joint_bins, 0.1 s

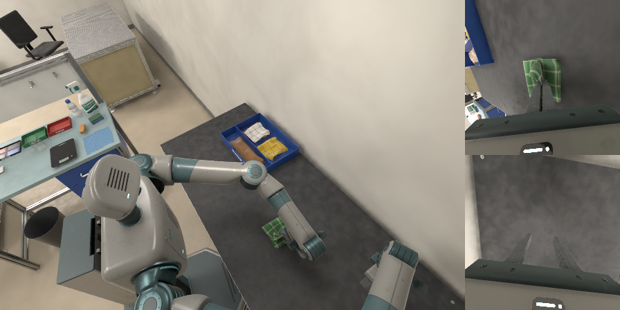R joints 99 39 -116 72 103 -73 -71, 725 -359 139, 0 0 -100, -98 -18 0, 59. L joints 79 -16 -111 61 89 -106 89, 538 -56 38, -11 59 -80, 14 -79 -60, 3. Torso joints 757. Base. Camera 308 -421 1150, 12 63 -77, 93 -35 -13

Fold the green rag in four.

128 128 128 128 128 128 128 118 128 128 128 128 128 128 128 0 128 128 128 128
